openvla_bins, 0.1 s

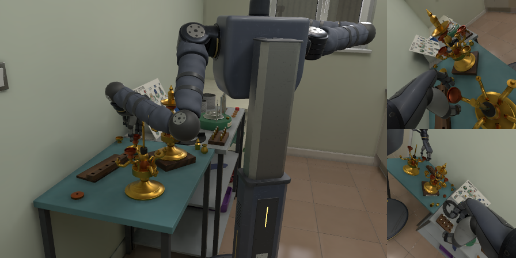R 322 -284 1527, -3 94 33, -100 -5 6, 25, tips 15 19 124, 15 74 125, 6 44 74, -10 40 66, -21 40 59. L -230 25 1275, 1 95 32, -21 32 -92, 50, tips 14 -14 125, 24 -79 126, 6 -79 126, -10 -42 59, -22 -41 53. Base. Camera 656, 3 -94 -33

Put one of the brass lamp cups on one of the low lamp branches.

128 128 128 128 128 128 64 128 128 128 128 128 128 128 128 128 128 128 128 128 128 128 128 128 128 128 128 128 134 128 128 128 128 128 128 128 128 128 128 128 128 128 128 128 128 128 128
